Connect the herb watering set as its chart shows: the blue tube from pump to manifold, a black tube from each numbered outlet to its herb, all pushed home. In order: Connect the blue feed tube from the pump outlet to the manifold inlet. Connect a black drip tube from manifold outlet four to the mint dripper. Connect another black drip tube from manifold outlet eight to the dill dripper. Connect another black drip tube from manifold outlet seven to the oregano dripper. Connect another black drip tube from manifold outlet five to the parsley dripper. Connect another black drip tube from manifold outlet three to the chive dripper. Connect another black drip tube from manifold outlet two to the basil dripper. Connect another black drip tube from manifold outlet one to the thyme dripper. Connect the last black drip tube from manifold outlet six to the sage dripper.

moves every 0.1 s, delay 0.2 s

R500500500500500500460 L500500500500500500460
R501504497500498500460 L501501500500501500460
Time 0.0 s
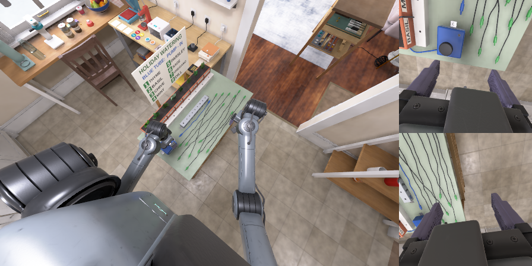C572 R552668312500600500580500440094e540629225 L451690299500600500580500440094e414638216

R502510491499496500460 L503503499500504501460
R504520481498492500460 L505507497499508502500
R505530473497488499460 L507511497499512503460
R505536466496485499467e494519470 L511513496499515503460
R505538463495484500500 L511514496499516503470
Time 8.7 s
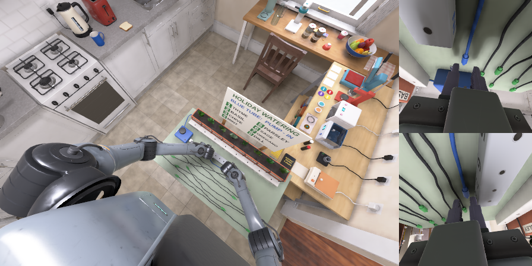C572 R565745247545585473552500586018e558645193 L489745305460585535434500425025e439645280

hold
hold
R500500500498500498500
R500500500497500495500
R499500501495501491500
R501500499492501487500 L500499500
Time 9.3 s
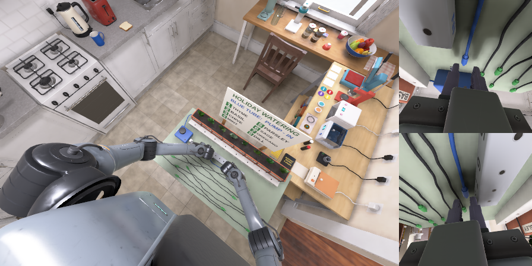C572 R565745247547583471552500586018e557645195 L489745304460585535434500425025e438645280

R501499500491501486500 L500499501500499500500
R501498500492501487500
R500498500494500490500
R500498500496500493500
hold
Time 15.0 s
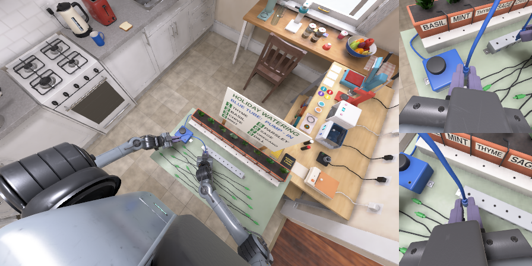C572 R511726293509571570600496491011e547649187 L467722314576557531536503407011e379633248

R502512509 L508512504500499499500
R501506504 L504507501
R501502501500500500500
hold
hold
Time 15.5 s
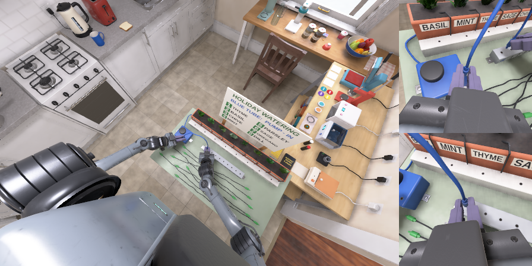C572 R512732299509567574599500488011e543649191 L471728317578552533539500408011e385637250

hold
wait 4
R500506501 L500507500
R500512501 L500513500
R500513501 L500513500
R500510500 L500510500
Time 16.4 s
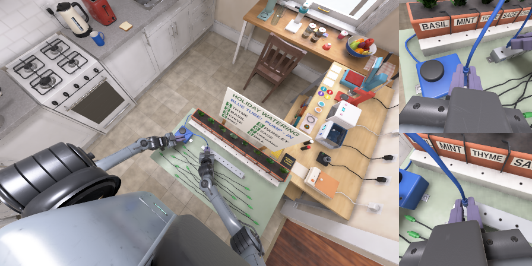C572 R513735299509567574599500488011e541649192 L471730317578553533539500408011e387638251

R500507500 L500508500
R500506500 L500507500
R499507499499500500500 L499506499500500501500
R500507498 L499506499
R500506498 L499505499499500501500
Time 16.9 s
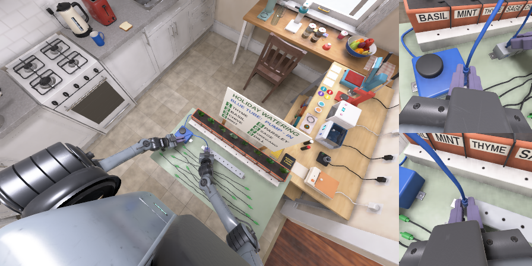C572 R513739299509567574599500488011e538649194 L471735317578553533539500408011e389639252

hold
hold
hold
R500506497498500500500 L499505498
R500509497e500499505 L498507497499500502500
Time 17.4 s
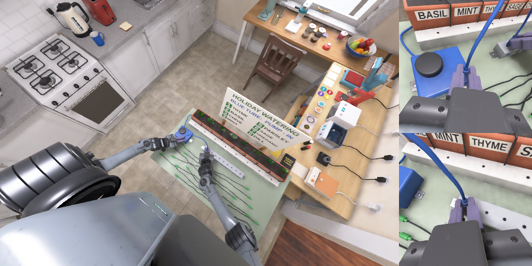C572 R513740299509567574599500488011e538649194 L471735317578553533539499408011e390640253

R500511495497500500500 L498509496
R500513494496500500500 L497511495498500503500
R500516492495499500500 L496512494498500504500
R501518491494499500500 L496512493498500504500
R501516490
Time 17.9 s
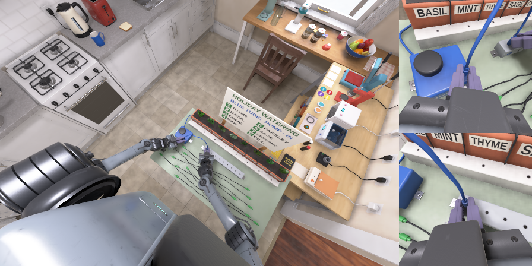C571 R512741299509567574599500488011e538649195 L471737317578553533539500408011e390640253

R501515490 L495512493
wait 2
R501516490494500500500 L495513493497499505500
R501517489 L495514492
hold
R501516490 L495513493497500504500
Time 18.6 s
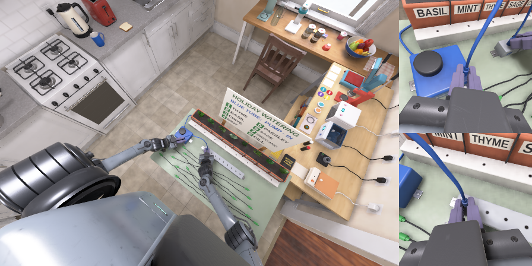C571 R512741299509567573599500488011e538649195 L471737316578553533539500408011e390640252

R500509495497500500500 L497507497499500502500
R500501500500500500500 L499501500500500500500
R500499501 L500500501
hold
hold
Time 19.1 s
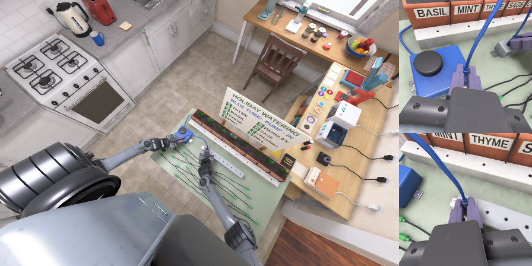C572 R512741299509567573599500488011e538649196 L471736317578553533539500408011e390640253

hold
hold
R500499501501500500510 L500500501501500500510
hold
L500500501500500500500
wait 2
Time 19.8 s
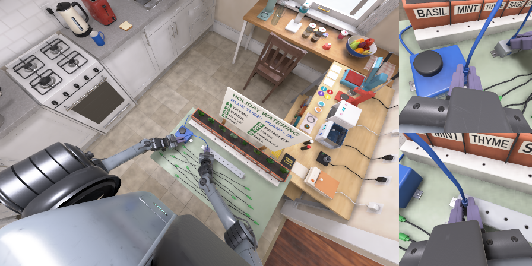C572 R512740300509567574599500488021e537648196 L471737317578553533539500408015e391640253

hold
hold
hold
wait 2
R499502500
hold
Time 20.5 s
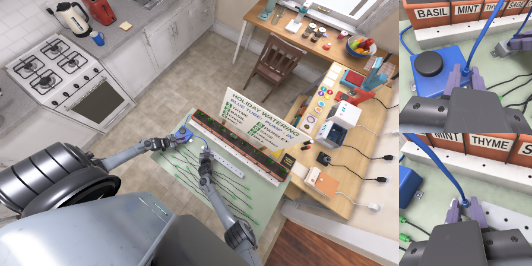C572 R513741300509567574599500488021e537648196 L471737317578553533539500408021e391640253

hold
hold
R500498497 L496498499
R498494494 L492495498
R497487490498499499500 L488492495501501503500
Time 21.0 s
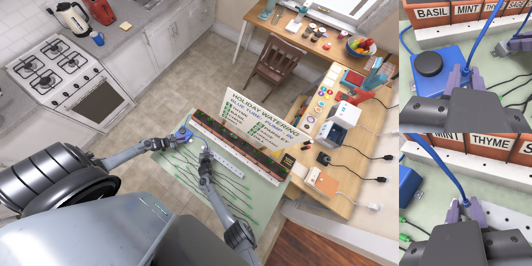C572 R512741299509567574599500488021e537649196 L471736317578553533539500408021e390640253

R498479488495498498500 L486489494501502507500
R501474488491496497500 L486489495501504511500
R503472489488495495504e526496491 L489489496502506515500
R509479487487494494500 L490489496503506517500
R515489483485493494500 L491490496502506517500e486489500
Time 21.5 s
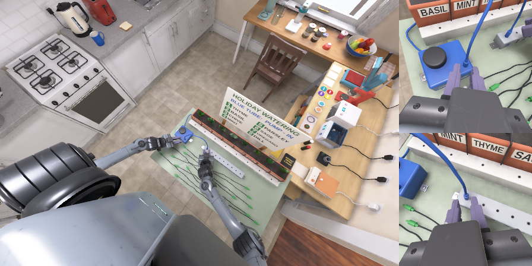C572 R512728292509577564600493495021e548648188 L464730314569566529531510405021e380633251

R521498477485493493500 L491491495502506517500
R525503475485493493500 L491490496503506518500
R526506474485493494500 L491490496502506518500
R526507474485493494500 L491490496502506517500
R526507474485493493500 L491490496502506517500
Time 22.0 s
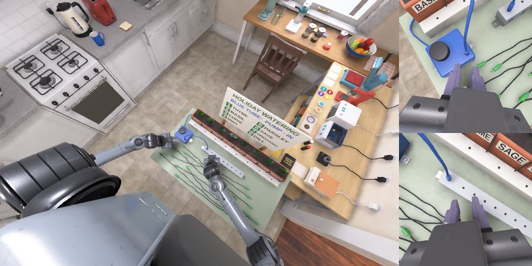C572 R525728279512590541597481513025e558646183 L458724311546585526515521403021e374628253

R525507474485493493500 L491491495502506518500
R525507474485494494500 L494493497502506518500
R525506474485494494500 L496497496502506518500
R525507473484493493500 L500502497502507518500
R525507473484493493500 L504508497502506517500
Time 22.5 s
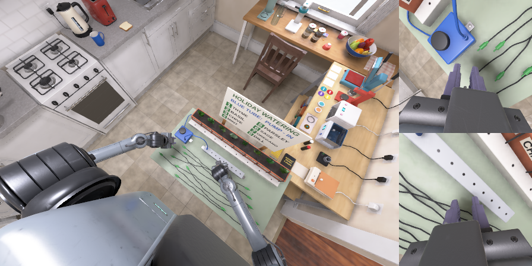C572 R539732265520596517592475531025e560646178 L455721309518595526495527404021e373627258

R525507474485493494500 L507511498503506517500
R526507473485493494500 L508513497502506518500
R526507474485494493500 L508513498502506518500
R526507474485494493500 L509513498502506517500
R525507474485493494500 L507514498502506517500
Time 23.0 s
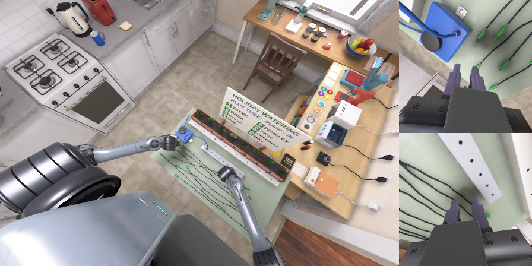C572 R552735252531595495584476548025e560646177 L458727308492596528477526406021e385634268

R525507473485493494500 L508514497502506517500
R525507473485493493500 L508513497502506518500
R525507474485493493500 L508513498502506518500
R525507474485494493500 L508513498502506517500
R525507474485494494500 L508513497502506517500
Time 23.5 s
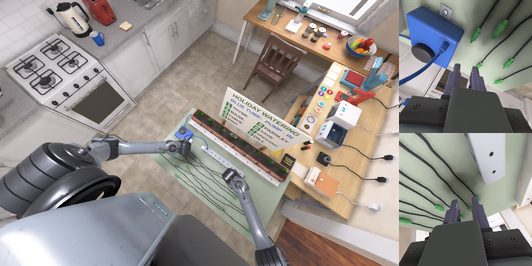C572 R567739236546584472573483567025e563645179 L463735307463586535457518412021e404640280

R524507473485493494500 L507514497502506517500
R525507473485493493500 L508514497502506517500
R524507474486493494500 L507513497502506517500
R522506477487494495500 L507511498502506516500
R517504482490496495500 L505509498502504512500
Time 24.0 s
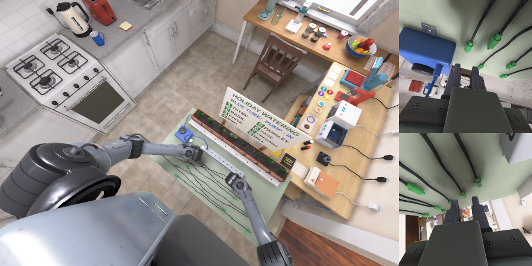C572 R579743223559570458563494578025e565644183 L467742306444570543444506417021e428645281

R510503489493497497500 L503506499501502507500
R504502495 L501503500500501503500
hold
L500500500500500500500
hold
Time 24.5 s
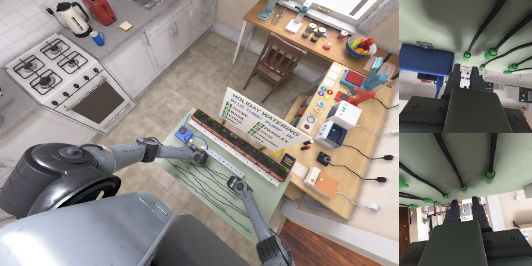C572 R585744217564562454559500581025e565643186 L468744305437562547440500420021e440646279

hold
R499504501 L501504500
R499508502500501500500 L502508500500501500500
R498511503 L502511500
R499512502 L502512499
R499509502 L501509499
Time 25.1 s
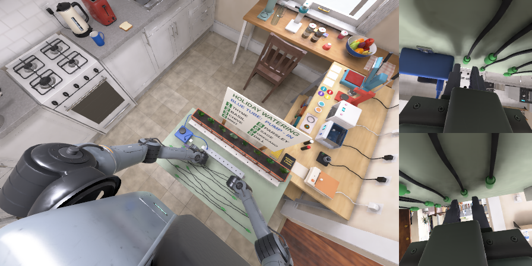C572 R584748218563562453559500580025e562644190 L469747305437562548439500420021e443646277

R500506501 L501506499500500500500
R499503501500500500500
L501501499
hold
hold
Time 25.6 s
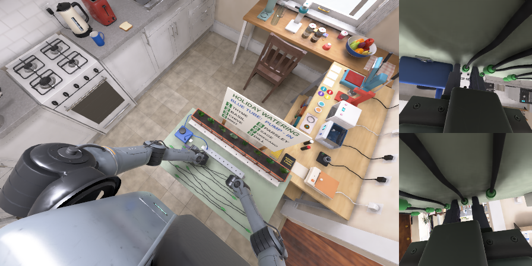C572 R584750218564561453560500580025e560644193 L469750305437561548439500420021e447646275

R499501500500500500475 L501501499500500500479
hold
hold
hold
hold
hold
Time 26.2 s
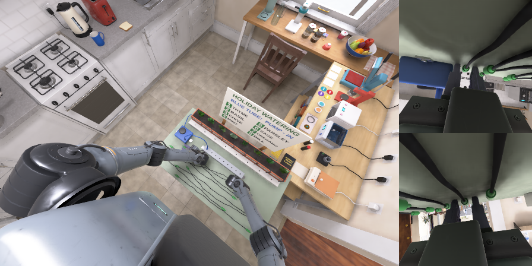C572 R584750218564561453560500580017e560644193 L469750305437561548440500420012e448646275

hold
hold
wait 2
R499498501502501501500 L500498499500499497500
R497494502503502501500 L501495499500497495500
R496488502505503502500 L501491499500494491500
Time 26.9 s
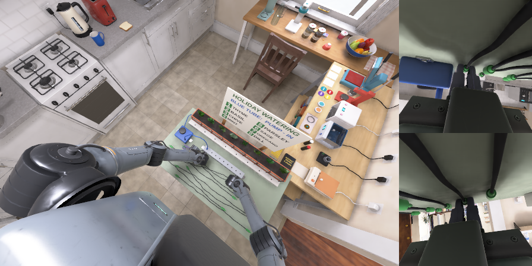C572 R584750219563562453560499580009e560644193 L470750305438562548440501420009e446646276

R495484504507504503500 L504488498499493487500
R493482506509505504500 L504486498499492485500
R491481509511506504500 L504485499500491485500
R489484511511506504500 L503485499500491485500
R487488512511506504500 L504486498499491484500
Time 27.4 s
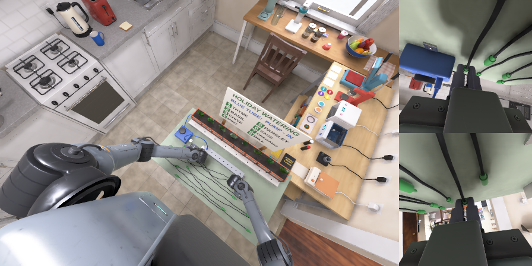C572 R580741222555572458567492574009e566643179 L471743304448576539453513413009e429646280

R484491514511507505500 L503486498499491484500
R484492515511507505500 L504487497499491484500
R484493516511506505500 L505487497500491484500
R484493515512506505500 L504487497500491485500
R484493515512506505500 L504487496499491485500
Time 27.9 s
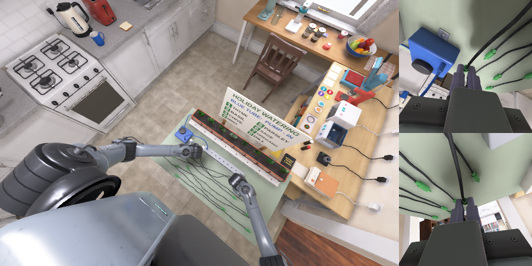C572 R573736228544584468576485564009e564644171 L473736303465589531473522406009e412644277

R483493515511506505500 L504487496499491484500
R483493515511506505500 L503487497500491484500
R483493516512506504500 L503488497500491484500
R484494515512506504500 L504488496499491484500
R483494515512506505500 L504488495499491484500
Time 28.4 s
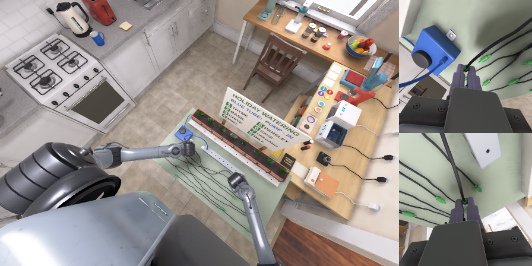C572 R563732238532593484585479549010e561645166 L476728301491596526499526403009e398642267

R483493515511507505500 L505487495500491484500
R483493514511507505500e500499495 L506484495500492485500
R483494515512506505500e503498495 L510477496500493487500
R484494514512506505500 L516470495499494488500
R484494514512506505500 L520463494499494490500
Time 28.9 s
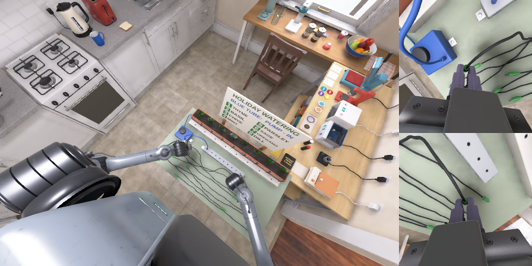C572 R554728245523597500591478534010e560644163 L478720298512596525520523405009e390640255

R484494514511506505500 L523459494500495492500
R484494514511506505500 L525459499500496493500
R483494514512506505500 L526463506500496492500
R483494513512506505500 L526473518499495492500
R484494514512506505500 L525483531500495492500
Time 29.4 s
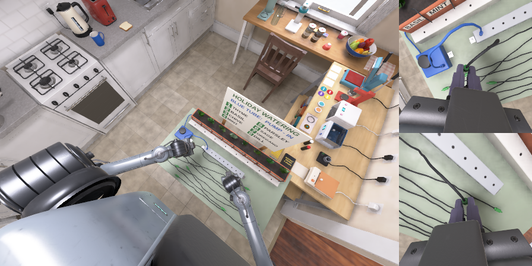C572 R545725253515597519596481519010e562643160 L490699297526593527533518407010e393641248

R486495515512506505500 L524493538500495492500
R488496515512506505500 L521501541500495492500e550513485
R494499516512506504500 L517513540500496492500e543509494
R500503517511506504500 L513524537500496492500e529506507
R504505520512506505500 L508533534500495492500e517504513
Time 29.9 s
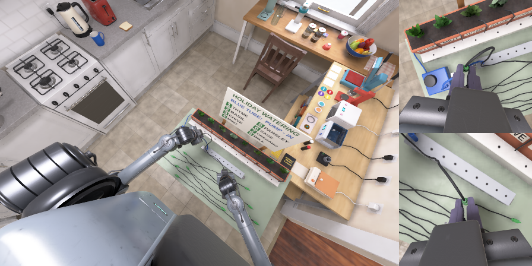C572 R537722261509592539599488504010e562643159 L503694315538588529543511411010e418649239

R508507519512507505500 L505540528500495491500
R509509518510506505500 L502546520500495492500
R507511518509504504500 L500548513500496493500
R506513516506503502500 L500546509500497494500
R504514512503502501500 L501539507500497496500
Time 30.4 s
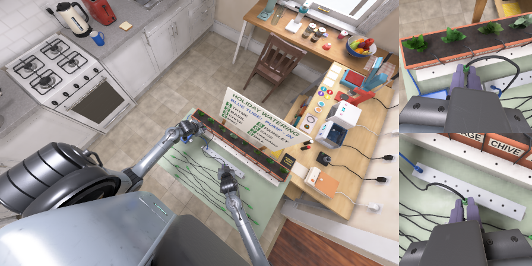C572 R540726271507583556600498490010e560644161 L507715330548582532552503415010e425651246

R503510509502501501500 L501527505
R502507506 L502516502
R500504502 L501508500
hold
hold
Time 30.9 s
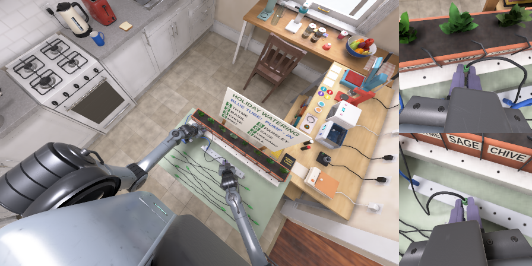C572 R542732276507580560599500488010e557646166 L508731333551579533555500416009e428651250

hold
R500507500 L500507500
R500513500 L500513500
R500513500 L500513500
R500511500 L500510500
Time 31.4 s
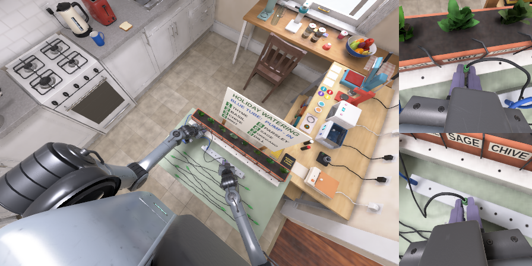C572 R542735277507580560599500488010e556646167 L508734333551579533555500416009e429651251

R500508500 L500508500
R500506500 L500507500
R500506499499500500500 L499507499
R500507498 L499507498
R500507498 L499506498499500501500
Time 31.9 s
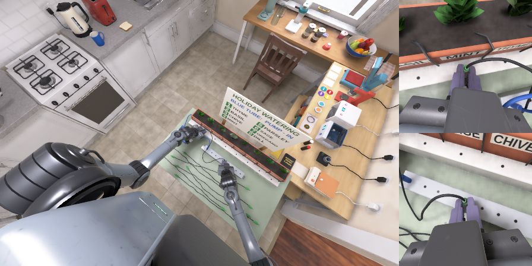C572 R542739277507580560599500488010e555647169 L508738333551579534555500416009e430651253

hold
R500505498498500500500
hold
hold
R499506497 L498507498
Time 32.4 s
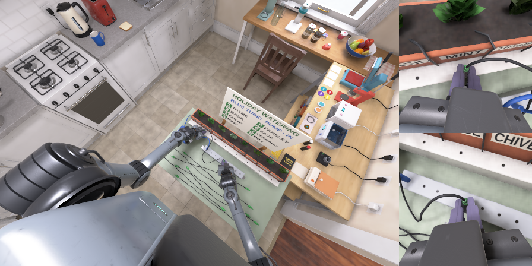C572 R542740277507580560599500488010e555647169 L508739333551579533555500416009e430651253

R499509496498500500500 L497510497
R499512495497500500500 L496512496498500502500
R499515493496500500500 L495515494498500503500
R498518490495500500500 L494517493497500504500
R498520488494499501500 L493519491
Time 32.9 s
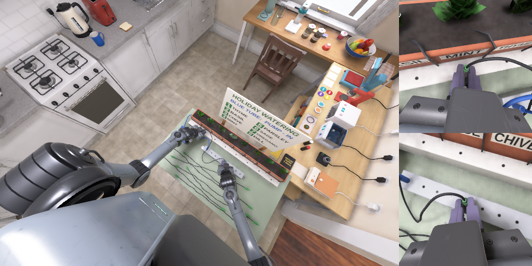C571 R542740277508580560599500488010e554647169 L508740333552579533554500416009e430651254

R497520488 L492517491496500504500
R497520488
R497519488494500500500
hold
L492517491497499505500
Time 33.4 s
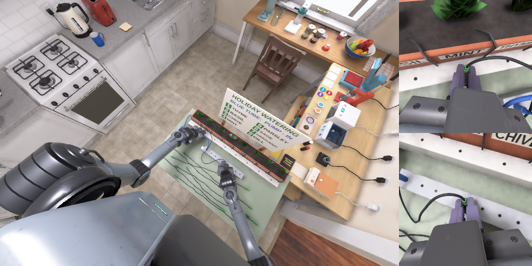C571 R546746277506580560599500489009e558651170 L511744333551579533555500416010e434655254

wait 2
R497517488 L492518490
R497518488 L492519490
L491520490
R497517489 L492518490
R498509494496500500500e502500506 L496510495498500502500
R500502499499500500500 L499502499500501500500
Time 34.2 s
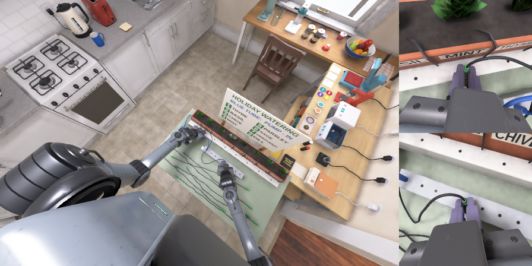C571 R546746277507580560599500489009e558651170 L511744333551579534555500417010e434655253

R500500500500500500500 L500500501
hold
hold
R500500500500500500512 L500500501501500500512
hold
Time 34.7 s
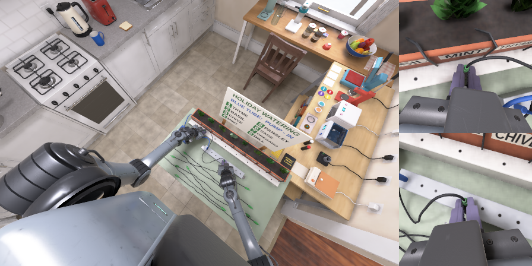C572 R542741277507580560599500488009e555647170 L508740333552579533554500416009e431651255

hold
hold
L500500500
hold
hold
hold
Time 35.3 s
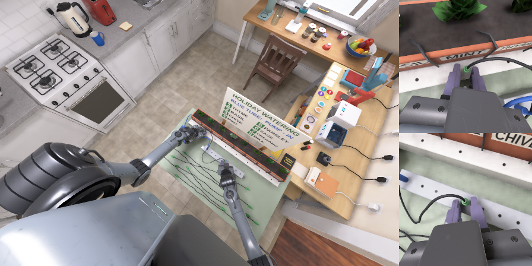C572 R542741277507580560599500488021e555647170 L508740333551579534554501416021e431651255

hold
hold
R500500500
L501501499
hold
L500501500
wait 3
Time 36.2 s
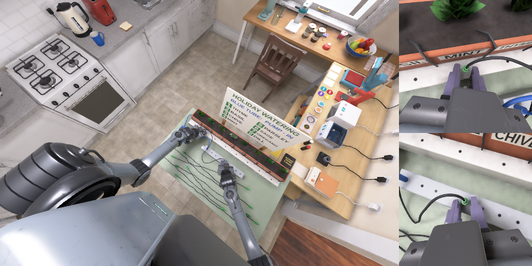C572 R542741277507580560599500488021e555647170 L508740333551579534554501416021e431651255

R500497497 L497497496
R499492494499500500500 L493492492
R498487491497499499500 L489482489500502503500
R498482491495497498500 L489470488501504506500e483499480
R499479493491495496500 L494459490501506510500
R500479494488493495500 L498453490500508514500
